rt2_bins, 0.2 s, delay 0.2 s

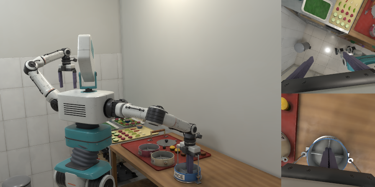R 190 -610 848, 0 0 -100, -50 -87 0, 2. L 299 395 1285, 0 0 -100, 0 -100 0, 128. Base. Camera -1226 -1109 1568, 86 49 -17, 49 -87 -3

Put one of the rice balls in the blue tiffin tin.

0 128 128 128 128 128 128 155 128 128 128 128 128 128 0 128 128 128
